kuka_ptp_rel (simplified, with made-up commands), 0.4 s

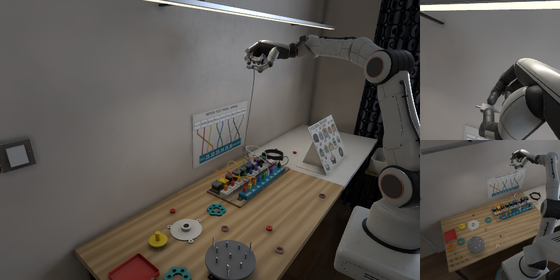R joints 40 21 67 -82 -80 153, 722 -206 626, 46 58 -67, 84 -4 53, 1, tips 25 50 155, 26 81 157, 9 64 89, -15 61 79, -31 59 72. Torso joints 536. Base. Camera 127 871 717, 57 -75 -35, -79 -61 1

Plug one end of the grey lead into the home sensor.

PTP_REL {A1 9.69, A2 -2.89, A3 3.13, A4 3.07, A5 -14.31, A6 -2.86}
GRIP(0.0)
